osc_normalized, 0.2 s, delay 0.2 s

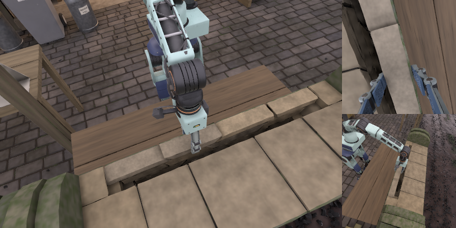R 664 -192 331, 1 0 -100, -100 1 -1, 59. Base. Camera 950 -309 919, -57 13 -81, 35 93 -10

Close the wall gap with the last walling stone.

[0.000, 0.000, 0.000, 0.000, 0.000, 0.000, -0.04, 0.000, 0.000, 0.000]
